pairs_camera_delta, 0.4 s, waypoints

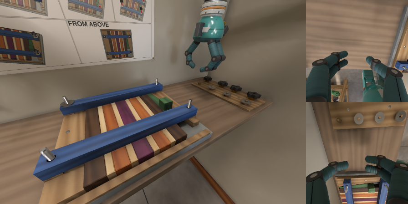R 161 -116 366, -1 84 55, 47 49 -74, 35, tips 0 -27 130, 12 25 131, -12 26 131. L -351 42 81, 0 83 56, 89 -26 38, 44, tips 0 31 145, 12 -30 147, -12 -30 146. Base. Head -22 33. Camera 211, 0 -84 -55

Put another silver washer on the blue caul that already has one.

R: position x=+98 y=+28 z=+66 rotation rx=+0.5 ry=+0.0 rz=+0.0 grip=+1 thumb thumb_x=+0 thumb_y=+0 thumb_z=+0 index index_x=+0 index_y=+0 index_z=+0 middle middle_x=+0 middle_y=+0 middle_z=+0 | L: grip=+1 thumb thumb_x=+0 thumb_y=+0 thumb_z=+0 index index_x=+0 index_y=+0 index_z=+0 middle middle_x=+0 middle_y=+0 middle_z=+0 | base forward=+0 left=+0 turn_left=+0.0
